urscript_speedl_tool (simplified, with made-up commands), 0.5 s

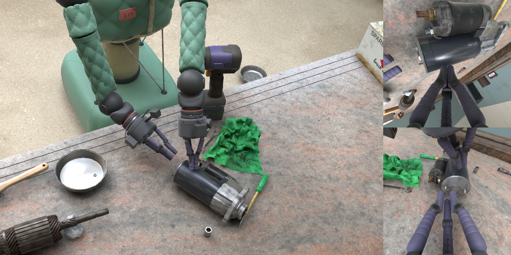R 59 1140 905, 80 32 -50, -21 -64 -74, 15. L 124 1101 837, 11 80 -59, 99 -16 -4, 2. Camera 1648, 8 74 67, 99 -11 0

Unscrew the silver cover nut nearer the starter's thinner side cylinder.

right: speedl(in_tool([-0.003, -0.020, 0.019, -0.23, -0.02, 0.32]), a=5)
right: rq_move(218)
left: speedl(in_tool([0.000, 0.000, 0.000, 0.00, 0.00, 0.00]), a=5)
left: rq_move(255)
